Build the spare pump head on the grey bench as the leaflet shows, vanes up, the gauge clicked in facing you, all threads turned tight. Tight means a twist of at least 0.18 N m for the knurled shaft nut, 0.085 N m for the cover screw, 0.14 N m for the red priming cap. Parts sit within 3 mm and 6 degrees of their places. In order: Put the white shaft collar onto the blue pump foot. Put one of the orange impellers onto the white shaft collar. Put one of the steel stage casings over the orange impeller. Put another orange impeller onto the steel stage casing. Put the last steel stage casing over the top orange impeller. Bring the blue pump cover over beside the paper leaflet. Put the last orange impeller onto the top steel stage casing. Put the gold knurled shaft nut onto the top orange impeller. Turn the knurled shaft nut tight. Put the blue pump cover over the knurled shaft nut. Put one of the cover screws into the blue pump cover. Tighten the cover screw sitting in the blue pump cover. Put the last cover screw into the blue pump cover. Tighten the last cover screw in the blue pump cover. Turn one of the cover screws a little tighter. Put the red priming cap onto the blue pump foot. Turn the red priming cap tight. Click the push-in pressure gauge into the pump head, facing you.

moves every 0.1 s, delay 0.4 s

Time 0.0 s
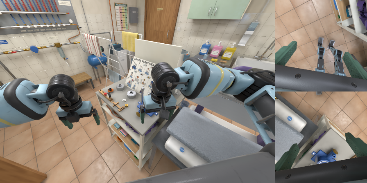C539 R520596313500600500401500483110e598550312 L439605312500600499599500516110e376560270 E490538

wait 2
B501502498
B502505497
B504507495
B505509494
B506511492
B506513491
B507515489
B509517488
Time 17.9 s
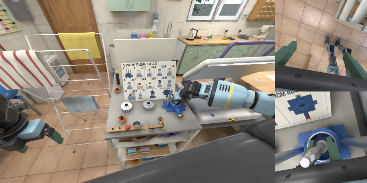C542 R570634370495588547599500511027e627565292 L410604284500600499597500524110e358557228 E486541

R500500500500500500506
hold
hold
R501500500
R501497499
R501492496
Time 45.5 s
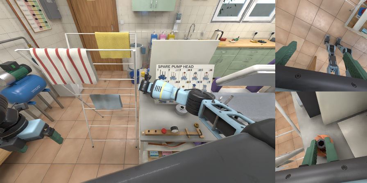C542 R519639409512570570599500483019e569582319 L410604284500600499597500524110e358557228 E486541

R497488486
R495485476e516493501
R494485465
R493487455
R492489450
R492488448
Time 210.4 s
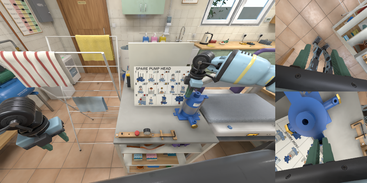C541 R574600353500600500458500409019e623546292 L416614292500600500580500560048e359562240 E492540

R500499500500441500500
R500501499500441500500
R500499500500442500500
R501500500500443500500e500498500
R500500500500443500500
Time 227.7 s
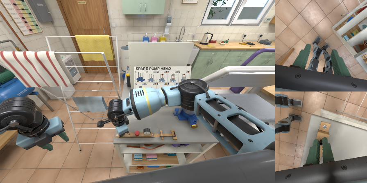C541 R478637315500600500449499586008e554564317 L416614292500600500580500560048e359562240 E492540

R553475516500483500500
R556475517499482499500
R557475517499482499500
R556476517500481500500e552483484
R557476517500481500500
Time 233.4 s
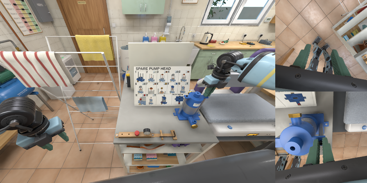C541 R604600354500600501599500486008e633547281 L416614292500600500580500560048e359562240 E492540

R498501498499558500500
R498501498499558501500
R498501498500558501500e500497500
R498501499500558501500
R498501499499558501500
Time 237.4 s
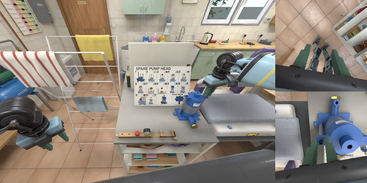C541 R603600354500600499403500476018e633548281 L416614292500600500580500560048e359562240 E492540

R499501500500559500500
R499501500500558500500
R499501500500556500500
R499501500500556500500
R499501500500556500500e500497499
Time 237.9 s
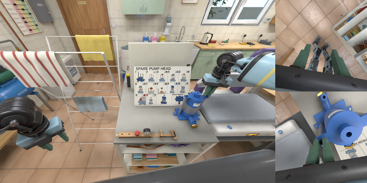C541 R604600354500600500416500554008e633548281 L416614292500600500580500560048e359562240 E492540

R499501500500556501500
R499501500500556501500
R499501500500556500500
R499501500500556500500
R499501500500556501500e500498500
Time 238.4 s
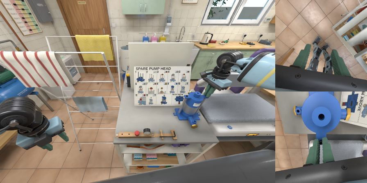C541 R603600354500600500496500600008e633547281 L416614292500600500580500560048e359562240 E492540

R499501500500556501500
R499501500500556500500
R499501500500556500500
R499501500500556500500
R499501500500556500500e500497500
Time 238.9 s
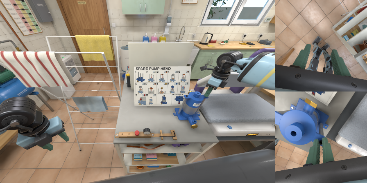C541 R603600354500600500591500542008e633547281 L416614292500600500580500560048e359562240 E492540

R499501500500556501500
R499501500500556501500
R499501500499556500500
R499501500499556500500
R499501500500557500500
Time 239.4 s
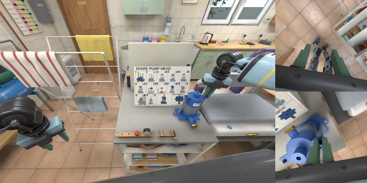C541 R604600354501600501587500450008e633547281 L416614292500600500580500560048e359562240 E492540

R499501500500558501500e500497500
R499501500500558501500
R499501500500557500500
R499501500500548500510
R499501500500508500500
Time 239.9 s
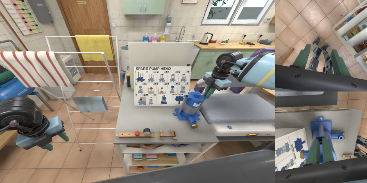C541 R604600354501600500487500401008e633547281 L416614292500600500580500560048e359562240 E492540

R499501500500465500500
R500499500500445500500e500498499
R501499500500441500500
R500499501500441500500
R500502500500441500500
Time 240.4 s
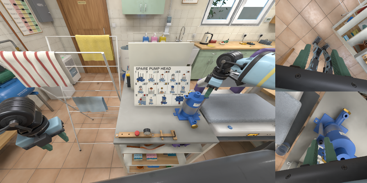C541 R603601353501600500453500412018e633547281 L416614291500600500580500560048e359562240 E492540

R500500500500442500500
R500500500500444500500e500498499
R500500500500444500500
R500499500500444500500
R500501500500444500500
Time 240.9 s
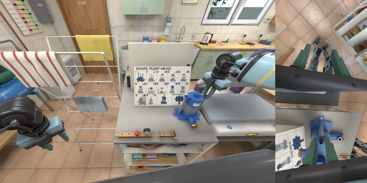C541 R603601354500600500558500418018e633548281 L416614292500600500580500560048e359562240 E492540

R500500500500444500500
R500500500500444500500
R500500500500444500500e500498500
R500500500500444500500
R500500500500444501500
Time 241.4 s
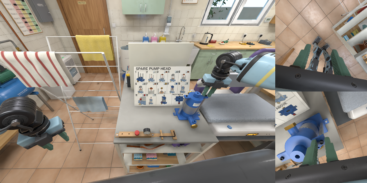C541 R603601354500600500600500500018e632548282 L416614292500600500580500560048e359562241 E492540

R500500500500444501500
R500500500500444500500
R500500500500444500500e500498500
R500500500500444500500
R500500500500443500500
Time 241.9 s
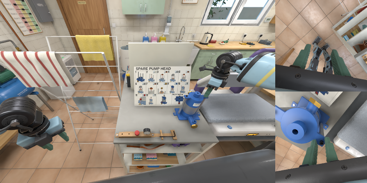C541 R603601354499600500549500587018e633548282 L416614292500600500580500560048e359562240 E492540

R500500500500442500500
R500500500500442500500
R500500500500442500500e500498499
R500500500500441500500
R500499500500441500500
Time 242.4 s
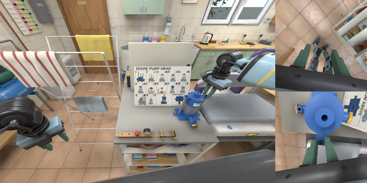C541 R603600354500600500447500585018e632548281 L416614292500600500580500560048e359562240 E492540

R500501500500450500500
R500500500500473500500
hold
hold
R500500500500525500482
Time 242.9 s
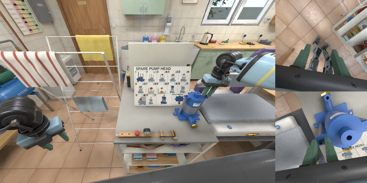C541 R603600354500600500401500484018e632548282 L416614292500600500580500560048e359562240 E492540

R500500500500550500500e500497499
R500500500500559500500
R499500500500559500500
R499500500500558500500
R499500500500558500500
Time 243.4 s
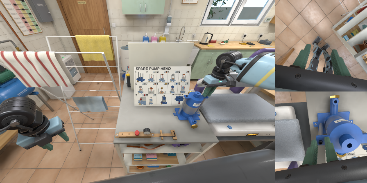C541 R604600354500600500400500502009e632548282 L416614292500600500580500560048e359562240 E492540

R499500500500558501500e501498499
R499500500500557501500
R499500500500556500500
R499500500500556500500
R499500500500556500500
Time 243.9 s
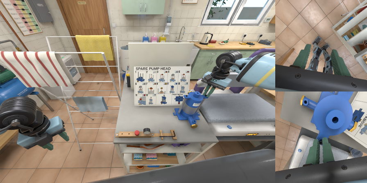C541 R603600354500600500468500595009e632548282 L416614292500600500580500560048e359562241 E492540

R499500500500556500500e500497499
R499500500500557500500
R499501500500558500500
R499501500500558500500
R499500500500557500500
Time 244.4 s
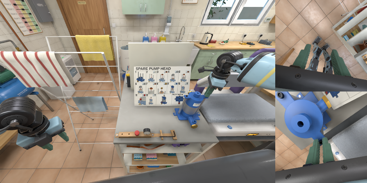C541 R604600354500600500559500581009e632548281 L416614292500600500580500560048e359562240 E492540

R499500500500556500500e500498500
R499501500500556500500
R499501500500555500500
R499501500500556500500
R499501500500557500500e500498500
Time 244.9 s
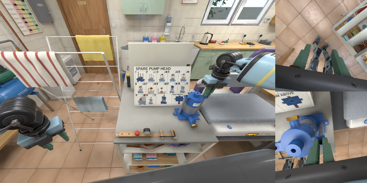C541 R603601354500600500599500486009e632547282 L416614292500600500580500560048e359562241 E492540

R499501500500558500500
R499501500500558500500
R499501500500558501500
R499501500500558501500e500498500
R499501500500559500500
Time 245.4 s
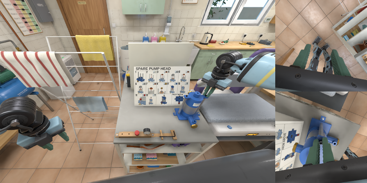C541 R603600354501600500535500406009e632547281 L416614292500600500580500560048e359562240 E492540

R499501500500537500510
R499500500500490500500
R500500500500454500500
R501500500500443500500
R500500500500442500500e500499500
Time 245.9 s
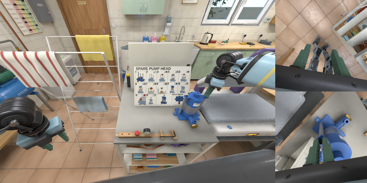C541 R603600354501600500433501426011e632546281 L416614292500600500580500560048e359562240 E492540

R500500500500441500500
R500500500500441500500
R500500500500443500500
R500500500500444500500
R500500500500444500500e500498500
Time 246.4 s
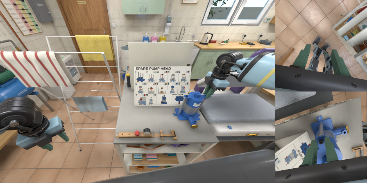C541 R603600354501600500515500401019e633547281 L416614292500600500580500560048e359562240 E492540

R500500500500444500500
R500500500500444500500
R500500500500444500500
R500500500500444500500
R500500500500444500500e500498499
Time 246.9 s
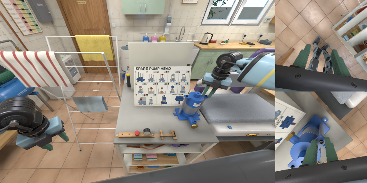C541 R603600354500600500594500467019e633547281 L416614292500600500580500560048e359562240 E492540

R500500500500444500500
R500499500500444501500
R500501500500444500500
R500500500501444500500
R500500500500444500500e500498500
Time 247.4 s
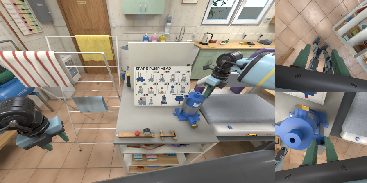C541 R603600354500600500567500574019e633547281 L416614292500600500580500560048e359562240 E492540

R501500500500444500500
R500500500500443500500
R500500500500442500500
R500500500500441500500
R500500500500441500500e499498501
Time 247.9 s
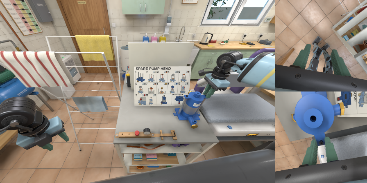C541 R603600354500600500468500595019e633547281 L416614292500600500580500560048e359562240 E492540

R500500500500441500500
R500499500500442500500
R500501499500459500500
R500500500500483500500
hold
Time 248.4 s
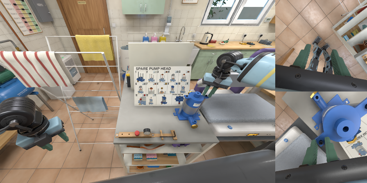C541 R603600354500600500403500525019e632548281 L416614292500600500580500560048e359562240 E492540

hold
R500500500500525500481
R500500500500550500500
R500500500500558500500e500497500
R499500500500558500500
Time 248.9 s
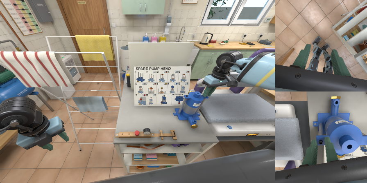C541 R603600354500600499403500477019e632548282 L416614292500600500580500560048e359562240 E492540

R499500500500557500500
R499500500500557500500
R499500500500556500500
R499500500500556500500e500497500
R499500500500556501500
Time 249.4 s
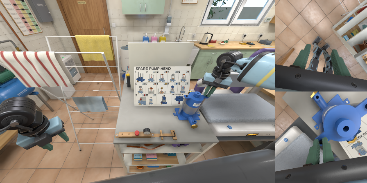C541 R604600354500600500430500571009e632548281 L416614292500600500580500560048e359562240 E492540

R499500500500556501500
R499500500500556500500
R499500500500556500500
R499500500500556500500e500498500
R499500500500556500500
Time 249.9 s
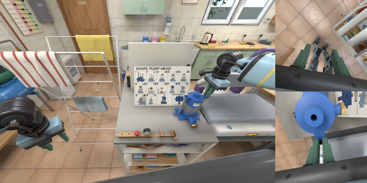C541 R604600354500600500518500598009e633547281 L416614292500600500580500560048e359562240 E492540

R499500500500556501500
R499500500500556501500
R499500500500556500500e499498501
R499500500500556500500
R499501500500556500500
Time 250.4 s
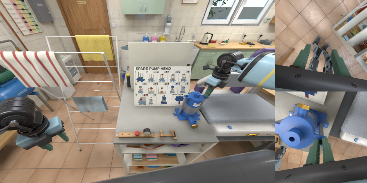C541 R604600353500600500595500533009e633547281 L416614292500600500580500560048e359562240 E492540

R499501500500556500500
R499501500500556500500
R499501500500556501500e499497502
R499501500500556501500
R499501500500558500500
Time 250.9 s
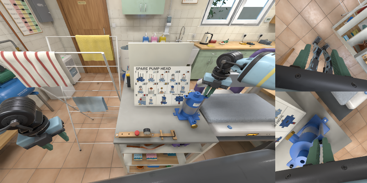C541 R603600354500600501574500433009e633548281 L416614292500600500580500560048e359562240 E492540

R499501500499559500500
R499501500500559501500
R499501500500547501510e500498500
R499501500500504500500
R499501500500462500500
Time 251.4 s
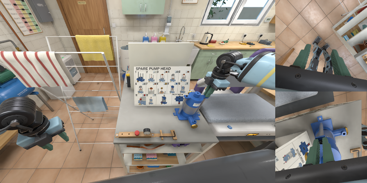C541 R603600354501600500476501403009e632547282 L416614292500600500580500560048e359562240 E492540

R500500500500444500500
R501499500500441500500
R501499500500441500500e500498500
R500500500500442500500
R500500500500443500500
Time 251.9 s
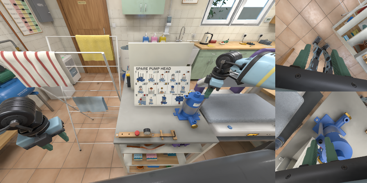C541 R603601354501600500476500403019e633547281 L416614292500600500580500560048e359562240 E492540

R500500500500443500500
R500500500500444500500
R500500500500444500500e500499499
R500500500500444500500
R500499500501444500500
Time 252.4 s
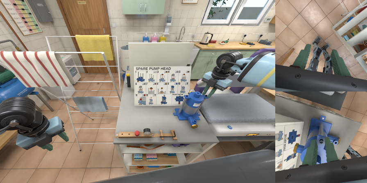C541 R603600354500600500575500434019e633547281 L416614292500600500580500560048e359562240 E492540

R500501500500444500500
R500500500500444500500
R500500500500444500500e500498500
R500500500500444500500
R500500500500444500500
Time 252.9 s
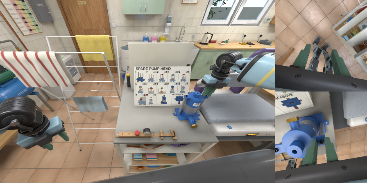C541 R603600354500600500594500534019e633548281 L416614292500600500580500560048e359562241 E492540

R500500500500444500500
R500500500500444500500
R500500500500444500500e500498500
R500500500500443500500
R500500500500442500500
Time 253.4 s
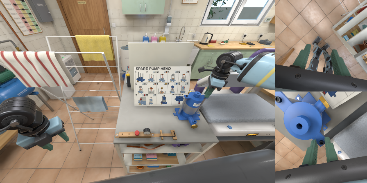C541 R603600354500600500517500599019e633548281 L416614292500600500580500560048e359562240 E492540

R500500500500442500500
R501500500500442500500
R501500500500441500500e500498500
R500500500500441500500
R499500500500452500500
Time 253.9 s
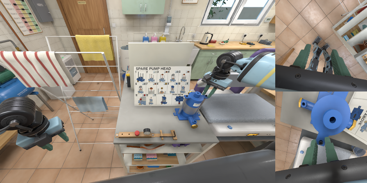C541 R603600354500600500428500569019e633548281 L416614292500600500580500560048e359562240 E492540

R500500500500476500500
R500500500500494500500
hold
hold
R500500500500525500481
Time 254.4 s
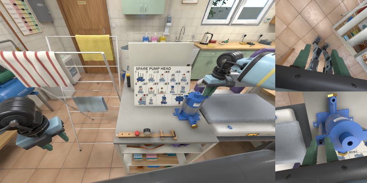C541 R603600354500600500403500478019e633548281 L416614292500600500580500560048e359562240 E492540

R500500500500549500500
R500500500500558500500e500497499
R499500500499559500500
R499500500499559500500
R499500500500558500500
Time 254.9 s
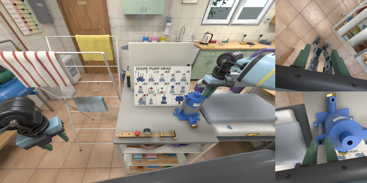C541 R604600354500600500401500513009e633548281 L416614292500600500580500560048e359562240 E492540

R499500500500558500500
R499500500500559500500
R499500500500558500500e500497500
R499500500500557500500
R499500500500556500500
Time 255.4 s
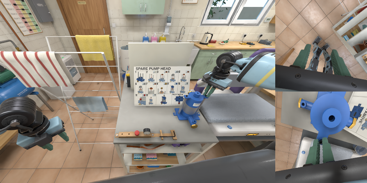C541 R604600354500600500468500595008e632548282 L416614292500600500580500560048e359562240 E492540

R499500500500556501500
R499500500500556501500
R499500501500556500500e500497499
R499500501500556500500
R499500501500556500500
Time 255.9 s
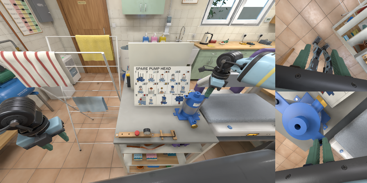C541 R604600354500600500569500573008e633548281 L416614292500600500580500560048e359562240 E492540

R499500501500556500500
R499500500500556500500
R499500500500556500500e500498500
R499500500500557500500
R499500500500558500500
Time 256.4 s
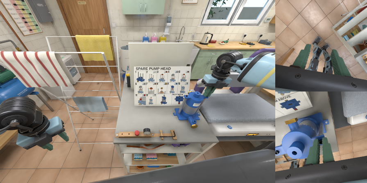C541 R603601354500600500597500476008e632548281 L416614292500600500580500560048e359562240 E492540

R499500500500559500500
R499500500500559500500e500498500
R499500500500559500500
R499500500500559500500
R499500500500559500500
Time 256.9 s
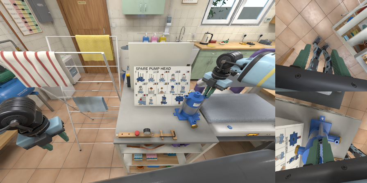C541 R603600354501600500523500403008e632547281 L416614292500600500580500560048e359562240 E492540

R499500500500532500510
R499500500500484500500e500498499
R500500500500452500500
R501500500500442500500
R501501500500441500500
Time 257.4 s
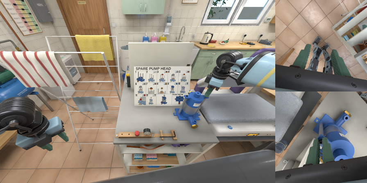C541 R603600353501600500437500422018e632547281 L416614291500600500580500560048e359562240 E492540

R500500500500441501500
R500500500500442500500e500498499
R500500500501443500500
R500499500501444500500
R500501500500444500500
